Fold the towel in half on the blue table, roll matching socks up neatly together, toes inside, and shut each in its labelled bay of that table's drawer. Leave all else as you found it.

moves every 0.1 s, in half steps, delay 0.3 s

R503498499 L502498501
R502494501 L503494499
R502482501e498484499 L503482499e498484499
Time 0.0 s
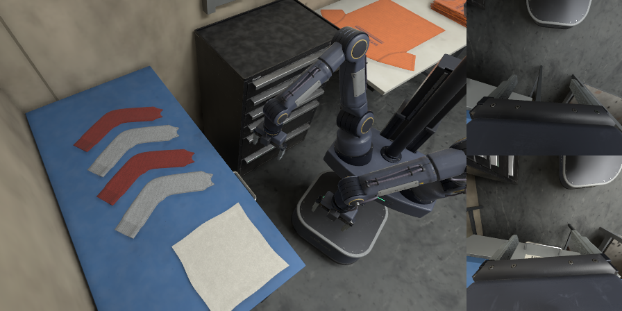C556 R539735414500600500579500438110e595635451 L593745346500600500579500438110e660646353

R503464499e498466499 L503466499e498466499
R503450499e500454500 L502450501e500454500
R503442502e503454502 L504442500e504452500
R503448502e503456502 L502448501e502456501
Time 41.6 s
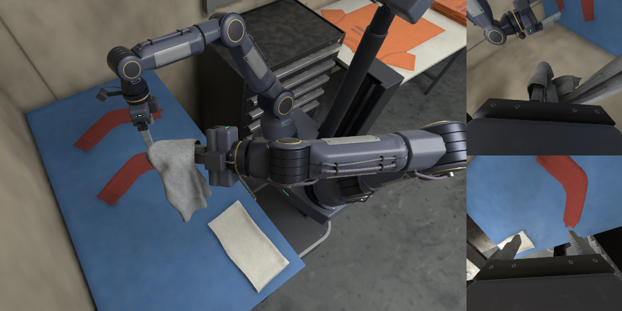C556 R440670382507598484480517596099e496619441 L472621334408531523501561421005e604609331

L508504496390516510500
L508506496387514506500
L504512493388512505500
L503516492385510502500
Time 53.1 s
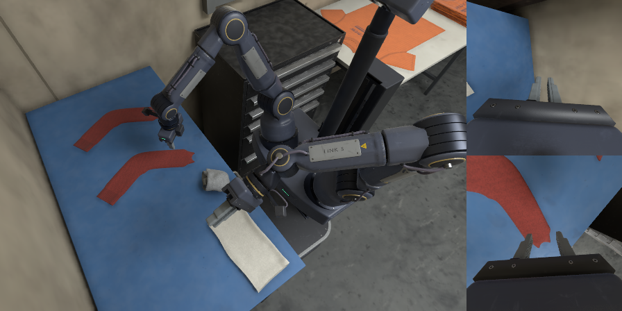C556 R442724420499599512541490591049e497619446 L489666311427547451455412483013e604608335

R415516619492572504500
R417516620492570504500
R420514615493568503500
R426514607495562504500
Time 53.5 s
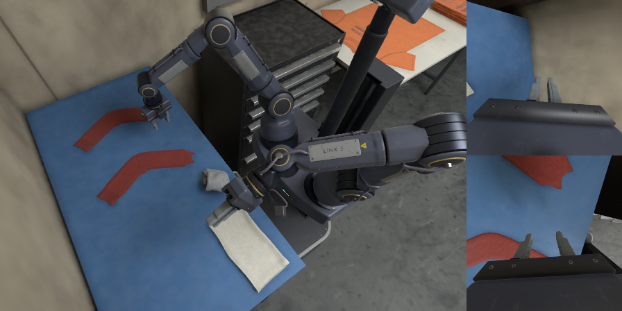C556 R427727442501600506576495565049e491623449 L489666311427547451455412483013e604608335

R444510580495548504500
R464506550498532503500
R484500523499516502500
R496498507
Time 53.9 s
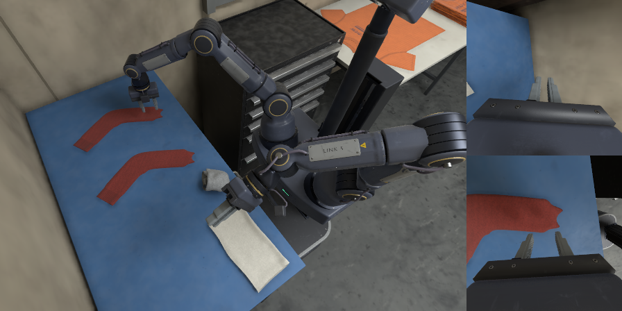C556 R411730465501600501597498524045e480634454 L489666311427547451455412483013e604608335

hold
hold
R503498499
hold
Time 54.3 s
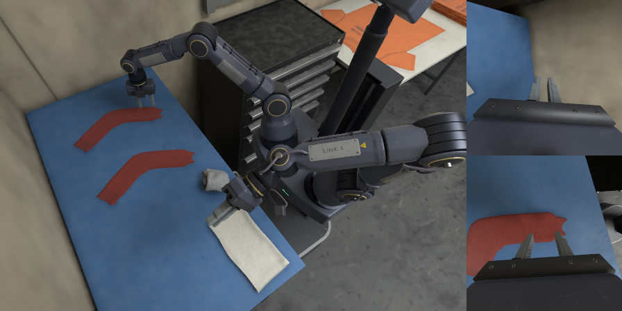C556 R407731469501600500599499514045e477639457 L489666311427547451455412483013e604608335

hold
R504496498
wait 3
R503512499
R502526497
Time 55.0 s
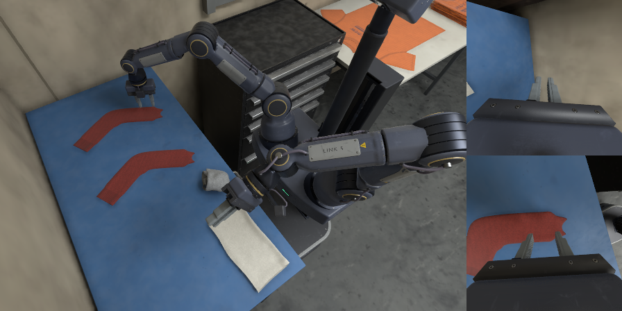C556 R407730469501600500599499514045e477639457 L489666311427547451455412483013e604608335

R502542497
R504552498
R503552499
R503540499
R503526499
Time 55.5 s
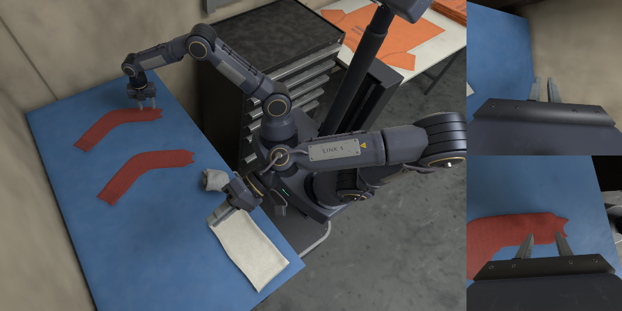C556 R407735469501600500599499514045e476641457 L489666311427547451455412483013e604608335

R503514499501502503460
R504510498500502500490
R504510498501500498490
R504510498501500498490
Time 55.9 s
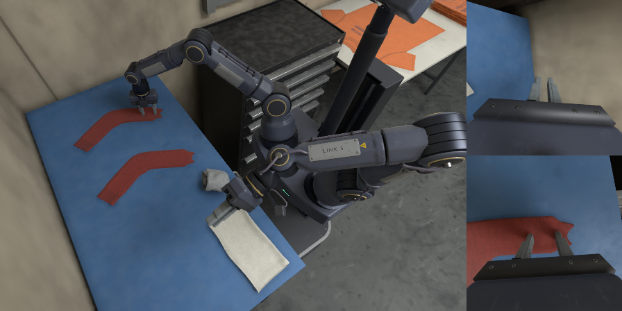C556 R407744469500600500599500514045e473645457 L489666311427547451455412483013e604608335

R505510496498500499490
R505510496498500499490
R506510494498500499490
R506510494500500500490
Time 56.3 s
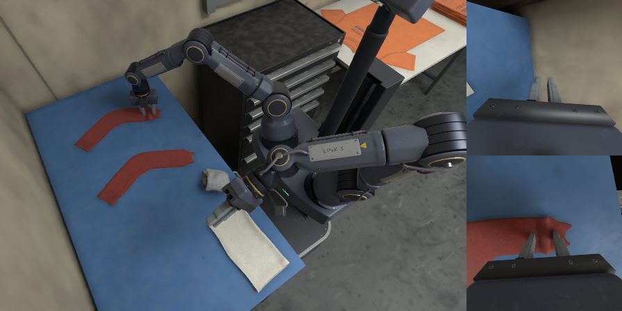C556 R407744469500600501599500513035e473645457 L489666311427547451455412483013e604608335

R505510496500500500490
R504510498499500497490
R504510498499500497490
R506510499498500499490
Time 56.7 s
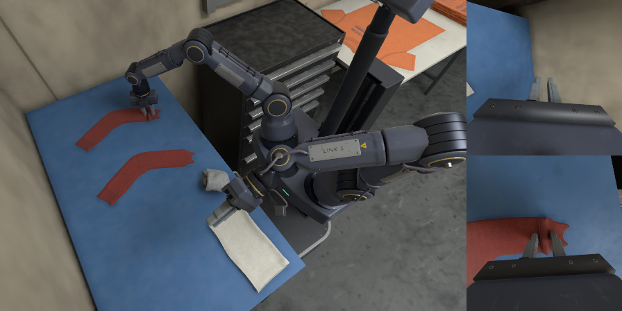C556 R407744468499600500599501513025e473644457 L489666311427547451455412483013e604608335

R506510499500500500490
R506510499500500500492
R506510499501500498492
hold
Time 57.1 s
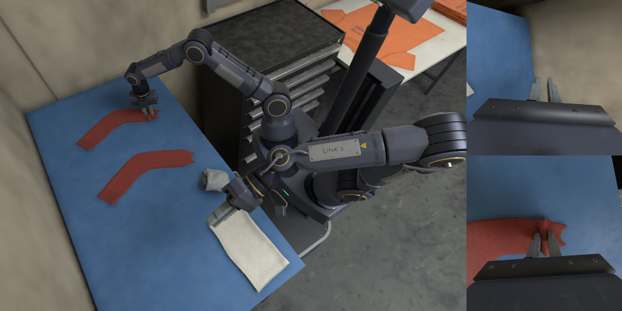C556 R407744468500600500599500513016e473644457 L489666311427547451455412483013e604608335

R504510501498500499495
hold
hold
R503500499 L499486502512502501540
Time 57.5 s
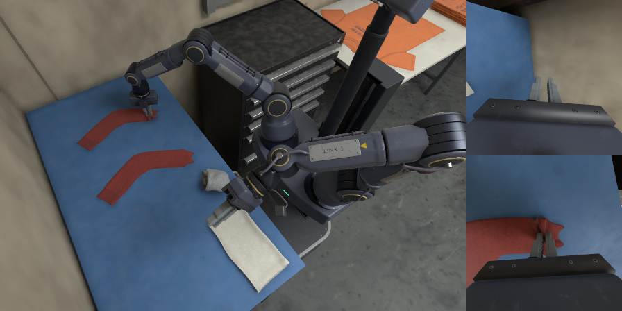C556 R407744468500600501599500513004e473644456 L489666311427547451455412483013e604608335

R501490498 L493470503525502502540
R496472492499500502500 L489452505537502503540
R491456489497500505500 L486444507545504504540
R486444486494500508500 L483436510553504504540
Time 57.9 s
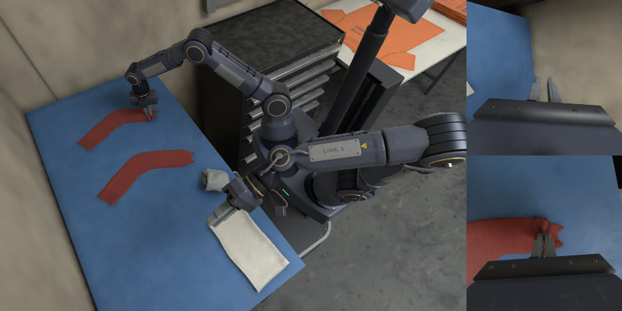C556 R407744468500600500599500513004e473644457 L489665311426549454455413479013e606608334

R474424478488500514500 L482434512569494508540e494504484
R461398469482500519500 L480434515590484510535
R450374457477498528500 L485446512601474515500
R443360449471498536500 L487462515603466519500
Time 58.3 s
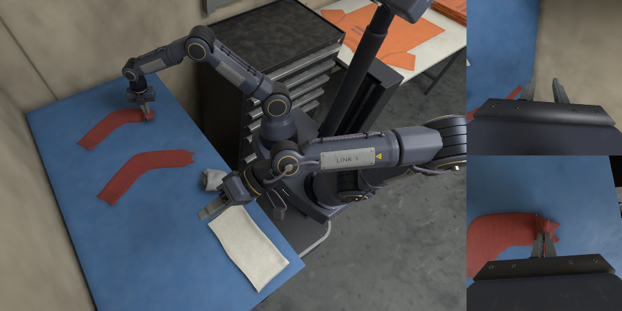C556 R405737466497600498599503513004e475641457 L485655313425558470456421457041e607608334

R441352444467498538500e532468510 L494482513604460517500
R443350445468494536500 L495492511604460514500
R448348441469490535500 L496494507603460512500
R454346443470486533500 L494494506605462508500
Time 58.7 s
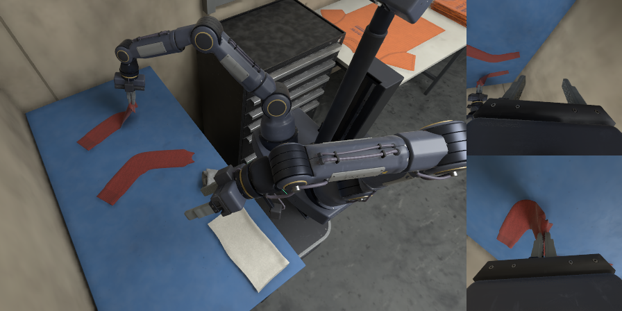C556 R394713458479596482597523512004e482634459 L481644315421561498474464410076e605609331

R465358438474482531500 L496494507605466505500
R473370426477480528500 L497492505607468502500
R482400408482476524500 L497492505605470498500
R490424392483474522500 L497492505607472495500
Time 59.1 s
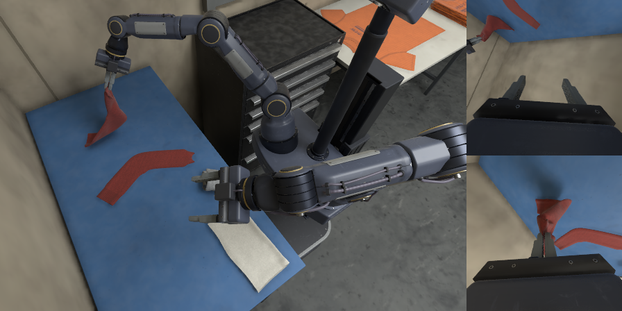C556 R383682446459582461587548510003e486631461 L480643317414549516502534406076e606610330

R501458373487472520500 L497494508608476493500
R510478360490470518500 L500494507611480493500
R517492350493468517500 L500494507609482492500
R517498353493468514500 L500494507608486490500
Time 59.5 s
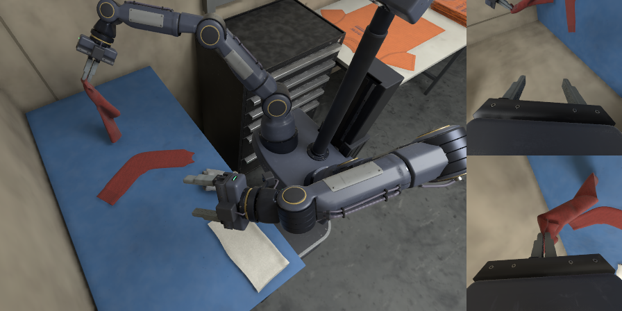C556 R378659425454566441574566516003e483632458 L478641318409531529521592467076e604610328

R518506363494470513500 L502496508607490488500
R518512377497474512500 L503498509608492486500
R519528404499480509500 L503498509609494484500
R521546437502488504500 L502500511610498483500
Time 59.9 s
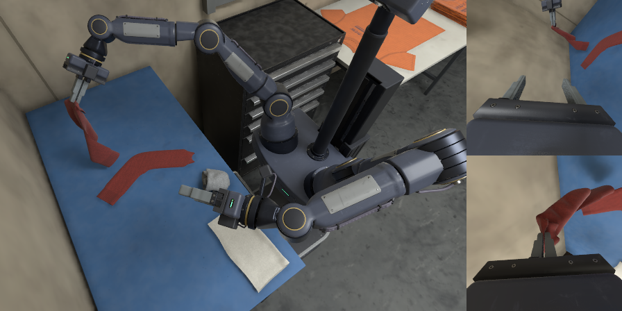C556 R381658398461559430563573526003e481633452 L478640320407514534527589536076e603611327

R523570480507498497500 L501502513612502481500
R527588513510508492500 L501502513610504480500
R535600541515516488500 L502504511608506479500
R543604551519522486500e533464512 L502506511607508478500
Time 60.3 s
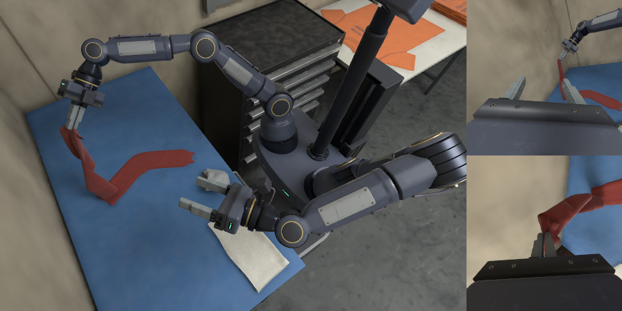C556 R384664378468557424554577534003e478636446 L478640321406498535532536588076e601611325

R553606557521528483500 L502508511607510478500
R562604561523534480500 L502508508607510478500
R571602562526536479500 L501508510608512476500
R581600559529538478500 L501510510608514476500
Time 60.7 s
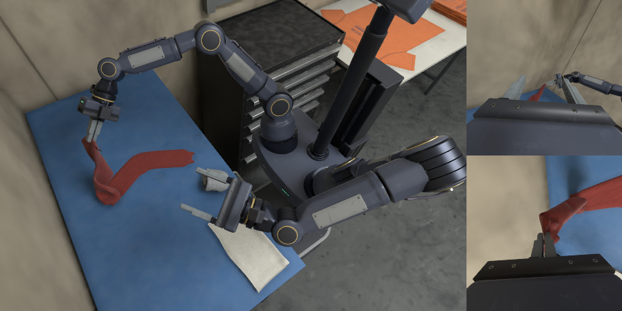C556 R390684384465566433563569535003e483630450 L477642324406486532535458584076e599612323

R590596553531536480500 L501512510606514475500
R597592549533534479500 L502512508606514475500
R603588540534530475500 L501512510608514476500
R606580533533526469500 L500512507607514478500
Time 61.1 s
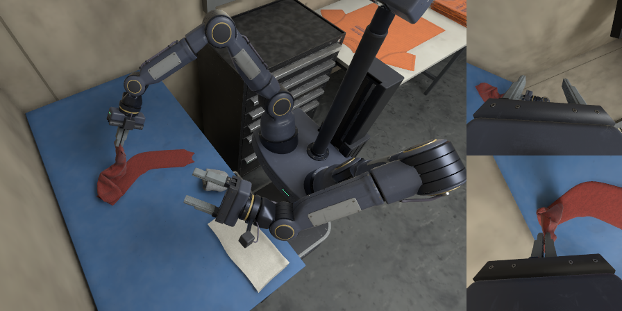C556 R406708397462582458582551526003e494621446 L477644326406479525526405518076e597613321

R599576525529520464500e503504427 L500514507601514479500
R592574521527516460500e490516433 L500512507592512482500
R569560512520512463500 L500508507568508488500
R552550509514508468500 L499506504547506491500
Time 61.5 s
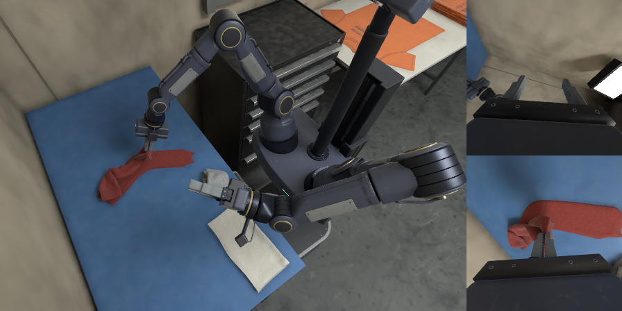C556 R424724404470594482592533519003e497618438 L477646327404478519510412453076e596613320

R531536504507504476500 L501502503525504495500
R516524501503502485540
R504514501501500491540
R500508500499500497540
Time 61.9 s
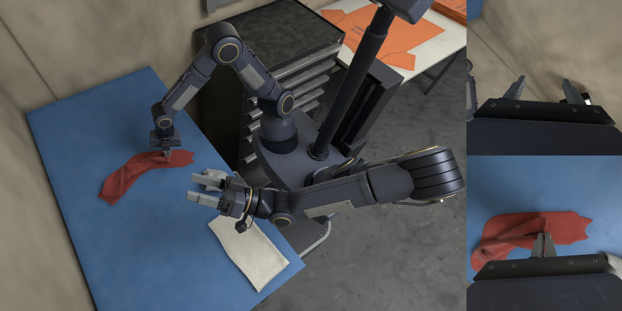C556 R439737407493600498599507513003e494622427 L476649328403479515498447415076e596614319

R499504502500500500540
R500500500500500500540
R500498500500500500529
hold
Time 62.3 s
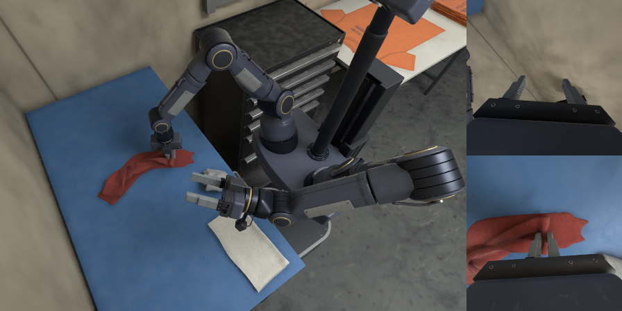C556 R440741408500600500599500512026e491625425 L476649328403480514497451413076e596614319

hold
hold
hold
hold
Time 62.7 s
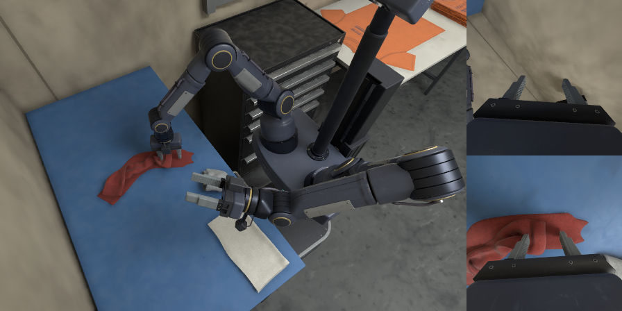C556 R440741408500600500599500512063e491625425 L476649328403480514497451413076e596614319

R502504501
R502508501501500503500
R501514503499500504500
R499514502499500504500
R501514503499500504500
R501512503501500503460
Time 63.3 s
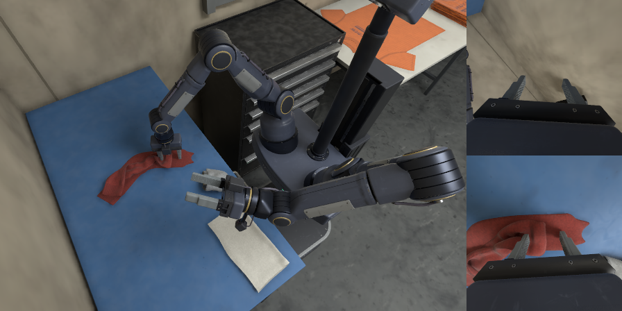C556 R440743408499600500599501512063e490625425 L476649328403480514497451413076e596614319

R502512501500500500460
R500512500500500500460
hold
R503512499500500500460
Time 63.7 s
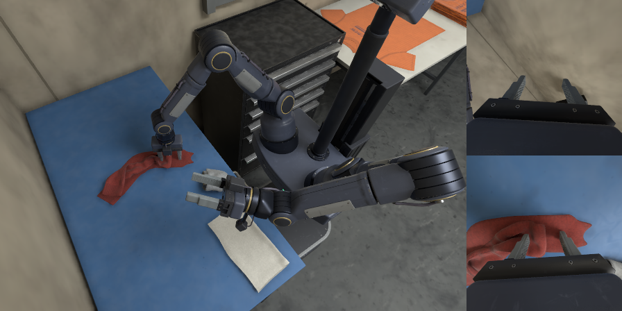C556 R440744408497600500599503512063e490626425 L477649328403480514497451413076e596614319

R506512499500500500463
hold
R507512500
hold
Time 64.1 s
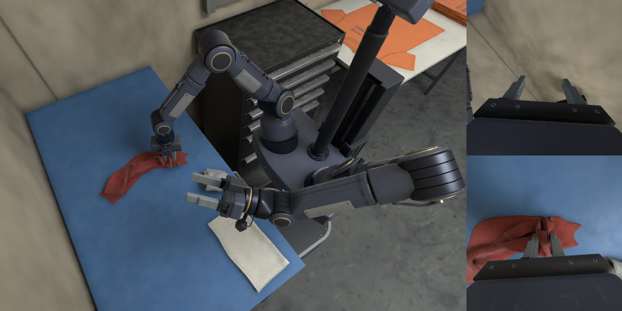C556 R439744407496600499599504512018e490626425 L476649328403480514497451413076e596614319

R507512500
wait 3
R507504500
R504492498
R499468494499498497500
R492442487496494499500
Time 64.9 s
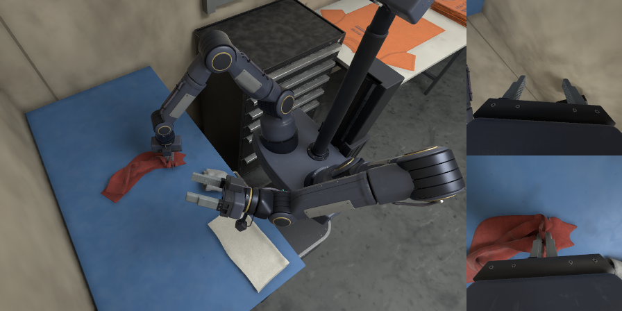C556 R439744407496600500599504512006e490626424 L476649328403480514497451413076e596614319

R483412479489488505500
R475390469486482510500
R469372460483476515500
R465360452477470520500e542468545
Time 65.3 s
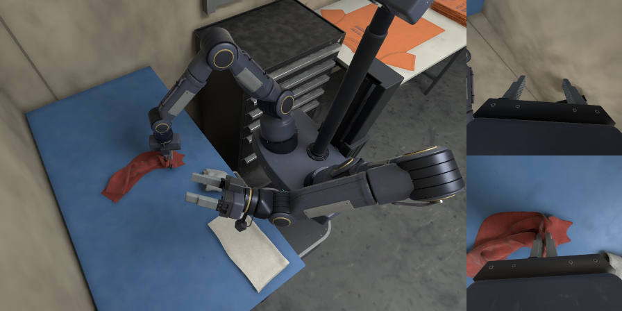C556 R439738405497600498599503514006e492624426 L476649328403480514497451413076e596614319

R461350450474464524500
R461348450474460524500
R463346451478454522500
R465346452481450521500
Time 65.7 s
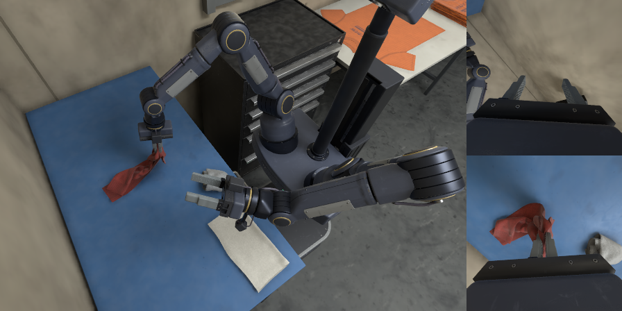C556 R431709396487598482593518531006e503615438 L476649328403480515497451413076e596614319

R473352451485448522500
R487366448489450519500
R508380438493450517500
R528400430496454514500
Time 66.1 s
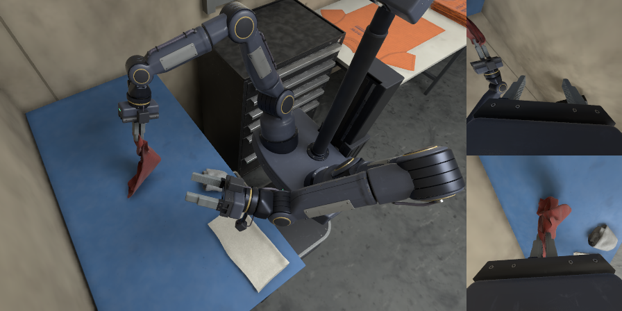C556 R424681387481592465578536552006e504614443 L476649328403480514497451413076e596614319

R553426418497462512500
R574442405498466511500
R588456398501470510500
R595464395502472508500e521492458
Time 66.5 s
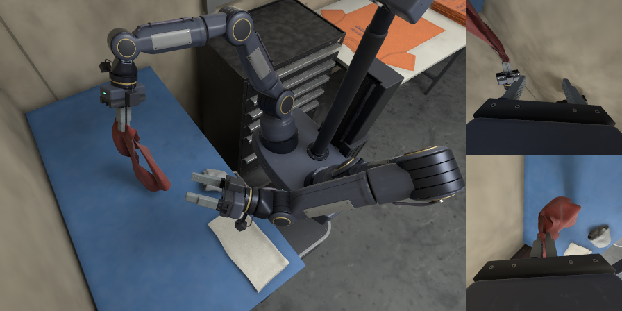C556 R424657375485588454551547572006e502615440 L476649328403480514497451413076e596614319

R596470396502474508500
R591472400500476507500
R577476417500480507500
R562480433501484506500
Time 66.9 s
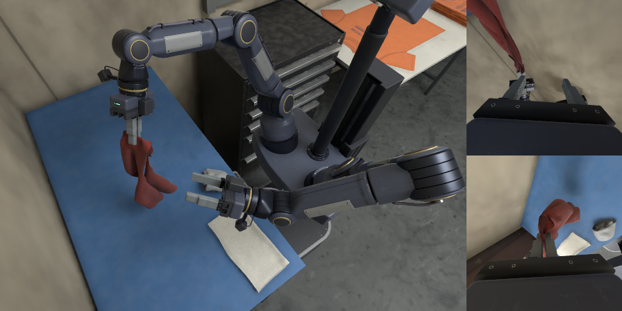C556 R443646352490587451529550582006e506614431 L476649328403480514497451413076e596614319

R547484452501486503500
R532490471499490502500
R515494488499496502500
hold
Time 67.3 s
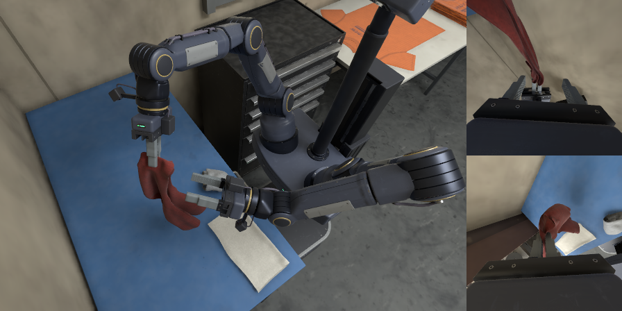C556 R458641335492587451515550585006e508614423 L476649328403480514497451413076e596614319

R502498501
hold
hold
hold
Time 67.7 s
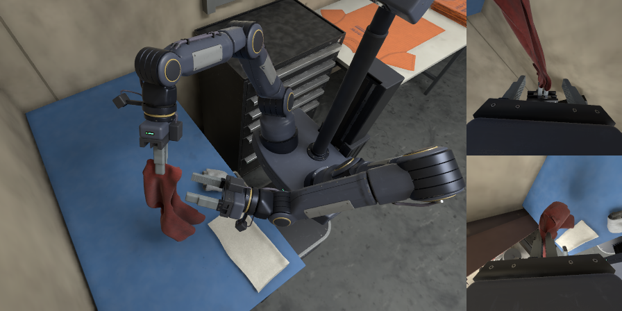C556 R461641333493587450512550586006e508614422 L476649328403480514497451413076e596614319

hold
R499498504
hold
hold
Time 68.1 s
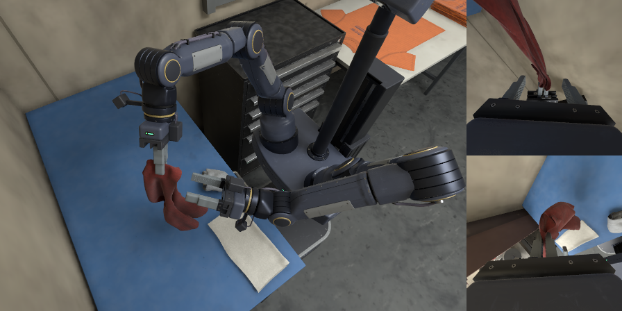C556 R461641333493587450512550586006e508614422 L476649328403480514497451413076e596614319

hold
hold
hold
hold
